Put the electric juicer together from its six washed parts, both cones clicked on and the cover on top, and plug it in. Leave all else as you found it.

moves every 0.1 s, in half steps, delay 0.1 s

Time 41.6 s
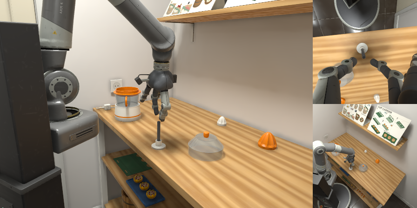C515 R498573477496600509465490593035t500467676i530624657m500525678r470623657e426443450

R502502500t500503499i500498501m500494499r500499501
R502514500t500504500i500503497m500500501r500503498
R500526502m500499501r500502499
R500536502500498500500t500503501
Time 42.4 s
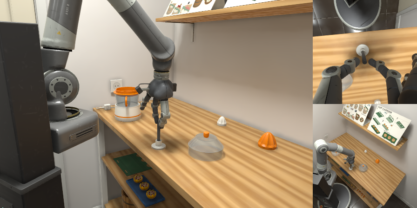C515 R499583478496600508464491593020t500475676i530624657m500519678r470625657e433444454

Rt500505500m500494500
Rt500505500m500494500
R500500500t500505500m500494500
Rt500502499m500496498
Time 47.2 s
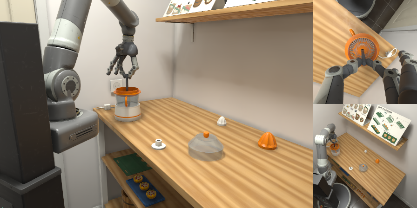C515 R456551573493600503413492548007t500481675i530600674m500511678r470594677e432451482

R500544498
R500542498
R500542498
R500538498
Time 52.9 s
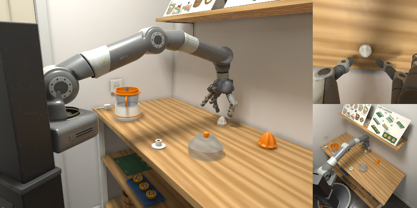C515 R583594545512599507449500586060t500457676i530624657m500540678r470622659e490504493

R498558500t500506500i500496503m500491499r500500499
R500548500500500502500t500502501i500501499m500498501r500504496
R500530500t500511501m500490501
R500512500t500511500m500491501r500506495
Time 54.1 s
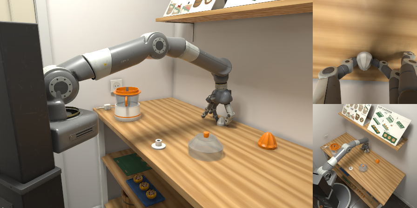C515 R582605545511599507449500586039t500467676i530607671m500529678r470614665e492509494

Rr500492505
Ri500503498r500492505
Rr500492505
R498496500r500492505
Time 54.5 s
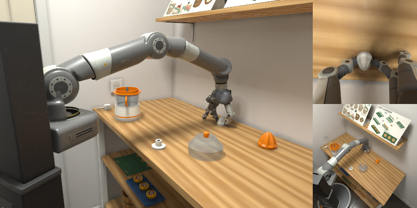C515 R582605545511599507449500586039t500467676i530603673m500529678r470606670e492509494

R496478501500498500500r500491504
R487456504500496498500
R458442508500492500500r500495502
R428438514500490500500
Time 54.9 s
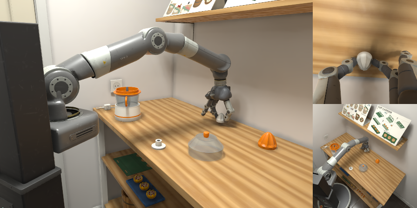C515 R578596546512599508446500584039t500467676i530604673m500529678r470596675e488500493

R413440519500490500500e438406504
R406446520498488502500e434416503
R404450520498488502500
R404452520500488502500
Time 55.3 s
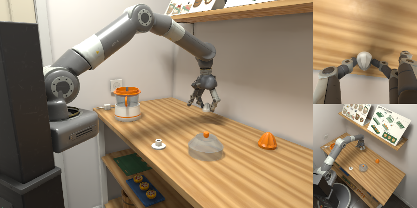C515 R558584551512599508439500579039t500467676i530604673m500529678r470595676e474480492

R404452520500488502500
R404452522498488502500
R404452522498488502500
R404452522500488502500
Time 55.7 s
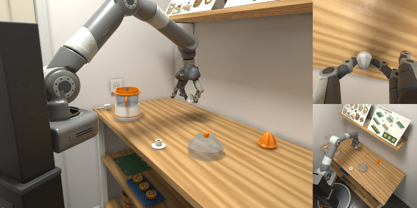C515 R539575555511599509433500574039t500467676i530604673m500529678r470595676e464469490

R404454522500488500500
R404456522500488500500
R402458521498490502500
R402460521498490502500
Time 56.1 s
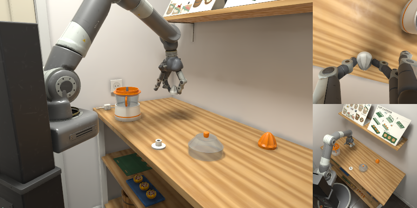C515 R514563560510599510426501567039t500467676i530604673m500529678r470595676e447457484

R402464521500488502500
R398468522500488502500
R398474522500488502500
R398478522500488502500
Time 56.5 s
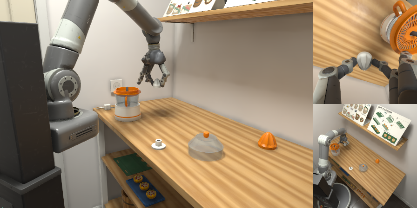C515 R491556565509599511420501560039t500467676i530605673m500529678r470595676e437451479

R396484520498488502500
R394490520498488500500
R394496522500488500500
R400500519500488502500
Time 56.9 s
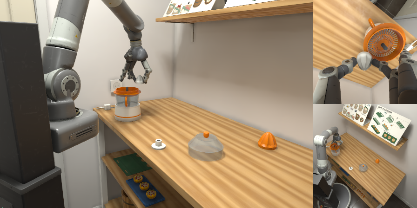C515 R468554570508599512415501552039t500467676i530605672m500529678r470595676e429448476

R424504515500492502500
R451508511500494502500
R476506505
R494502501
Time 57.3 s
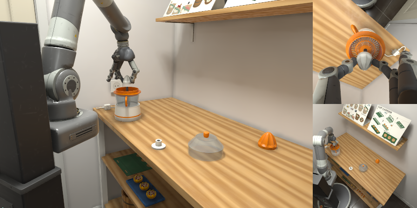C515 R456555572507599512412501547039t500467676i530605672m500529678r470595676e426448476

hold
hold
R502516500502500502500
R504534501
R504544499502500500500
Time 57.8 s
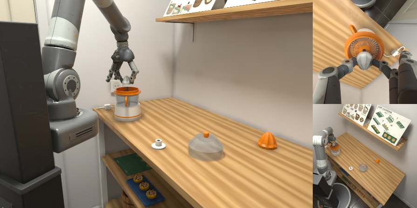C515 R455556572506599512412500547039t500467676i530605672m500529678r470595676e427448477

R502546498
R500534500
R500524500
hold
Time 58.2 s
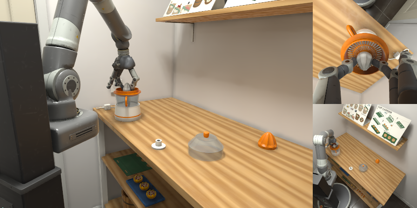C515 R456566572506599513412499548039t500467676i530605672m500529678r470595676e429450480

R500502500
hold
hold
R500506500t500521493i500504497m500468488r500502500
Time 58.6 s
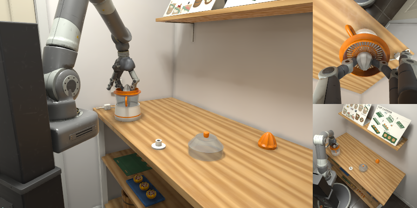C515 R456567572506599513412499548039t500467676i530605672m500529678r470595676e429450481

R500512500t500528490m500459482r500501500
R500516500m500458481
R500522498t500528490i500504497r500498500
R498526498
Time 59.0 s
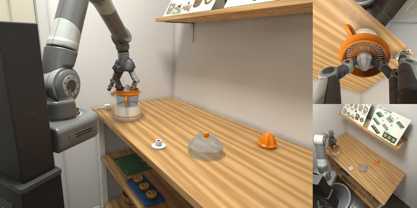C515 R456568572506599514412499547038t500468675i530603673m500529677r470596676e429450481

R498530498t500528490r500499500
R498532498
hold
hold
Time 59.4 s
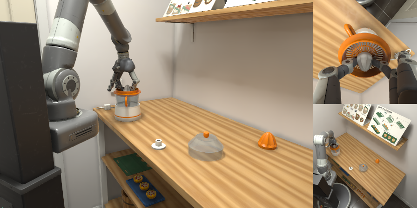C515 R456569572507599514412499547038t500468675i530602674m500529677r470595676e429450481

R498518498
R498510498t500521493i500505497m500467487
R500504498t500507498i500502499m500488497
R500498498t500499500i500501500m500501500
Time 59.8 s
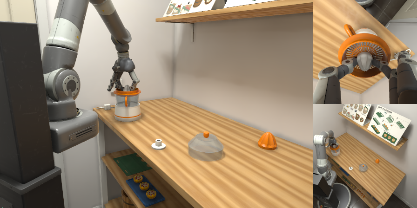C515 R456568572506599513412499547038t500468675i530603673m500529677r470595676e429450481

R500498500t500498500i500499501m500502500
R502498500t500497500m500503500
Rt500496500m500503500
Rt500495500i500509494m500505500r500514493
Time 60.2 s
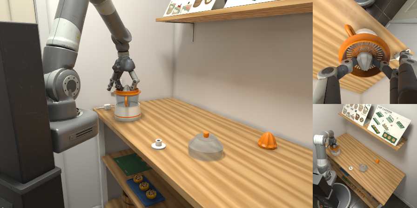C515 R456568572506599513412499547044t500465675i530602674m500533678r470595676e429450481

Ri500512492m500504500r500517491
Rt500498501i500518487r500521488
R500496500t500499501i500512491r500517488
R500480500r500513490
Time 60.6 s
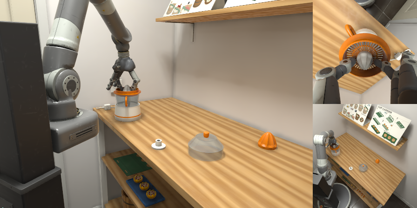C515 R456568572506599513412499547052t500461675i530612668m500537678r470614666e429450481

R500460498t500495500m500505500
R507446495500504500500t500487500i500505496m500513500
R520440490500506500500t500486500m500514500r500505496
R548446473500510500500i500505496r500504496
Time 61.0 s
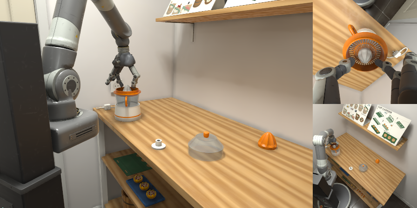C515 R457558571506599513413499549066t500455676i530615665m500544678r470621660e427448476

R574458458500514500500i500505496r500503497
R586476450500514500500t500497500i500505496
R590490447500514498500i500505496
R592502447500514498500i500505495
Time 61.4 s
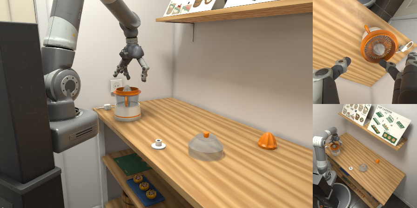C515 R474550562508599513418499557081t500447676i530620661m500551678r470625657e428446470

R593508445500516498500i500504496
R590516447498516500500i500504496
R590520447498514500500
R590522447500514498500
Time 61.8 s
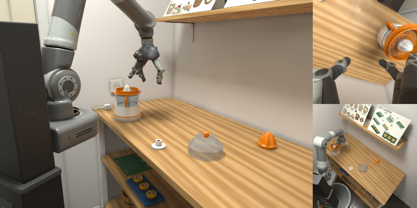C515 R491552551510599512424499565081t500447676i530620661m500551678r470625657e431446469

R590522447501514496500
R588524446500516498500
R588524448500516498500
R588524446500514498500
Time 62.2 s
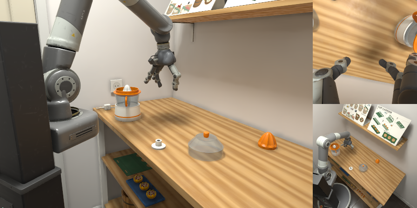C515 R514558538512599511434500575081t500447676i530621660m500551678r470625657e440449470

R588520446500514498500
R590520447500514498500e538520512
R590522447500514498500
R588522446500514498500
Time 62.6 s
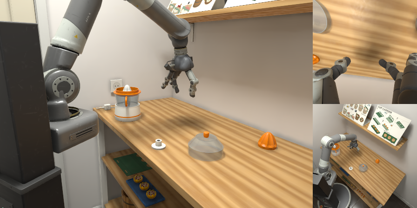C515 R534563526513599510442500581081t500447676i530621660m500551678r470625657e450454472

R590520447501516496500
R590522447501516496500
R588522446500514498500
R588522446500514498500
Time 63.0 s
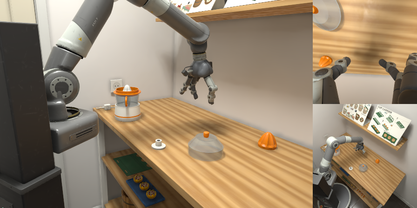C515 R555568514516598508452500588081t500447676i530621660m500551678r470625657e462460473

R590524447501514496500
R588524448501514496500
R588524448500514498500
R588524446500516498500
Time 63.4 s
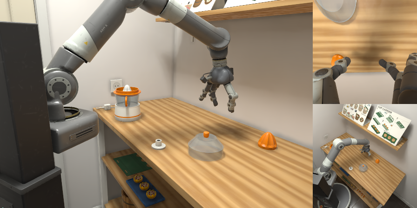C515 R575573502517598507462500593081t500447676i530621660m500551678r470625657e476470472

R590524447500516498500
R588524448501514496500
R588526448501514496500
R586526448503514496500
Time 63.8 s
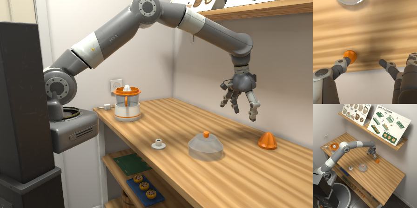C515 R595578490519598505473500596081t500447676i530621660m500551678r470625657e490485470

R581528451500514498500
R562528464500510498500
R539524479501506496500
R518512491
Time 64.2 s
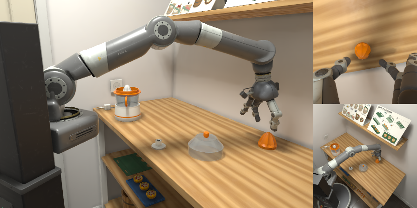C515 R609584481519598504482500598081t500447676i530621660m500551678r470625657e499499466

hold
hold
R500500502500500500500
R500498500
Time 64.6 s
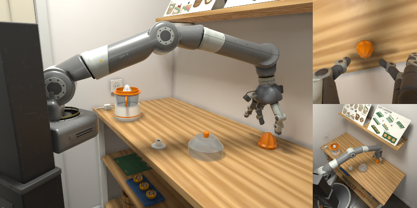C515 R612586480520598504483500598081t500447676i530621660m500551678r470625657e501502465

hold
hold
hold
R502522502t500505500i500504496m500495500
R503544505
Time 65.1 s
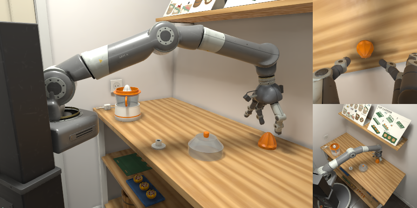C515 R612586479520598504483500599081t500447676i530621660m500551678r470625657e501503465

R504560503m500495500
R502560500t500503500i500504497m500496500r500499501
R498548500t500503500i500504496r500501500
R500530500t500511500i500504496m500489500
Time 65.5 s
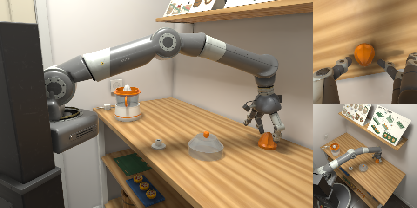C515 R612599480520598504483500599071t500451676i530622660m500546678r470624657e503508466

R500514500t500512500m500488500
Rt500512500m500489500r500499501
Rt500503499i500499501m500494499r500499501
Rt500507498i500494505m500485497r500495504
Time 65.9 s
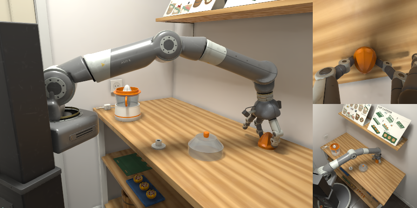C515 R612601480520598504483500599058t500459676i530624657m500540679r470624657e503509466

Rt500511497i500493506m500478494r500491507
Rt500512497i500492506r500492507
Rt500515497i500492506m500478495r500492506
Ri500492506r500492506
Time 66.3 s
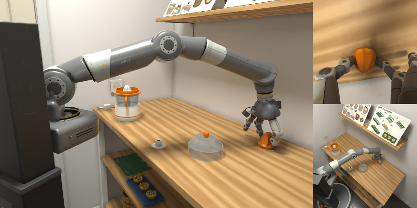C515 R612602480520598504483500599056t500458676i530616664m500538678r470616665e503509466

Rt500515497i500492505r500492505
Ri500492505r500492505
Ri500492505r500492505
Ri500492505r500492505
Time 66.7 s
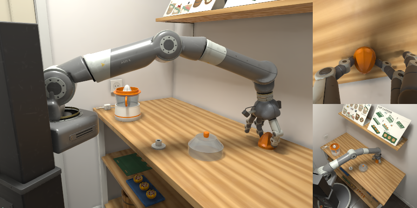C515 R612602480520598504483500599056t500459676i530607669m500538678r470607670e503509466

R500496500i500492505r500493504
R495480503i500492504r500496502
R486462509500496500500
R458450524500492500500r500498500e467430520
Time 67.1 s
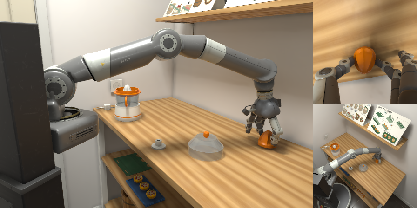C515 R612599480520598504482500598056t500459676i530598675m500538678r470599675e503508466

R433448538500488500500i500497501r500498501
R417452549498486500500
R412460552498486502500r500497501
R412466552500486502500
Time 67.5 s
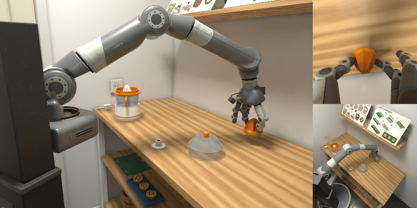C515 R596588489521598505473500596056t500459676i530595676m500538678r470598675e493489470

R410466551500484502500
R410466553500484502500
R410466553500486502500
R410468553499486504500
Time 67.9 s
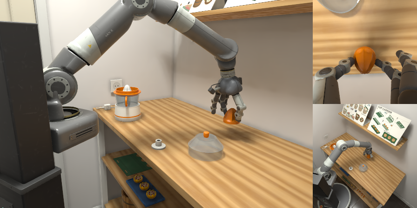C515 R574580503520598508461500592056t500459676i530594676m500538678r470595676e475469473

R410468553499486504500
R412468554500486502500
R412468554500484502500
R410468553500484502500
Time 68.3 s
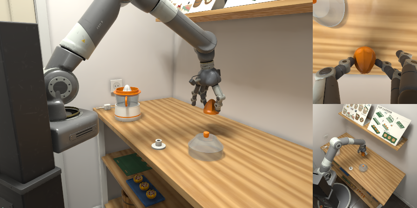C515 R554573515518598510450500587056t500459676i530594676m500538678r470595676e461459473

R410470553500486502500
R410470553500486502500
R410470553500486502500
R412470554500486502500
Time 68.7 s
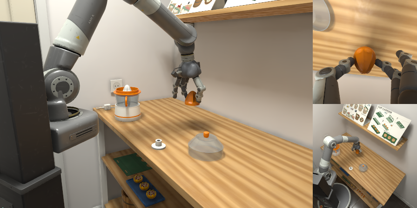C515 R533566527517598512441500580056t500459676i530594676m500538678r470595676e448452471

R412470554500486502500
R410468553500484502500
R410468553500484502500
R410468553500486502500
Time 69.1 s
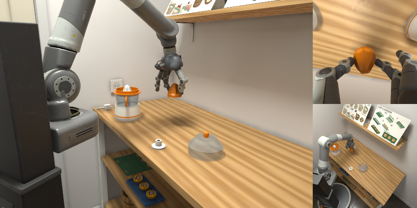C515 R513559539515598514432500573056t500459676i530594676m500538678r470595676e438448469

R412470554500486502500
R412470554500486502500
R410470551500486502500
R408474553500484502500
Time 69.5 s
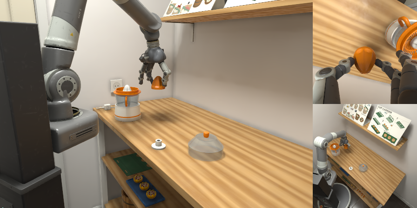C515 R495553549513598515425500566056t500459676i530594676m500538678r470595676e432446467

R409480555500484500500
R409486555500486502500
R408490553500486502500
R408496553500486502500
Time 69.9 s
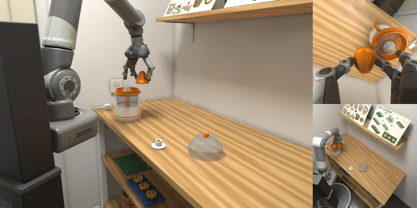C515 R475549561511598515418500557056t500459676i530594676m500538678r470595676e427445467

R411502549500486502500
R431508539502488500500
R456508526502492500500
R477506512
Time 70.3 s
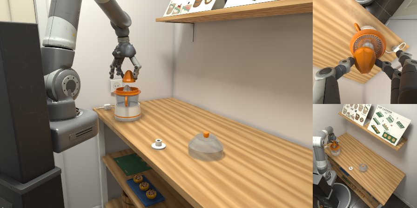C515 R456550572509598516413500548056t500459676i530594676m500538678r470595676e425446472

hold
hold
hold
hold
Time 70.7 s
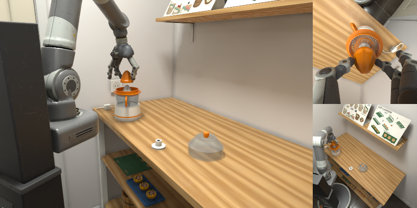C515 R456550572509598517412500548056t500459676i530594676m500538678r470595676e425446472

hold
R500512498
R501526496500500502500
R501536496
R500540498
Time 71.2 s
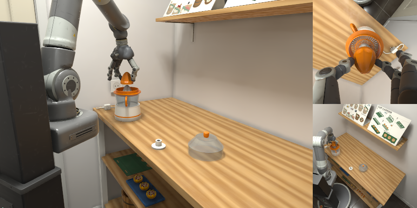C515 R456554572508598517412499548056t500459676i530594676m500538678r470595676e426447473

R500540498
R500534500
R500526500
R500518500
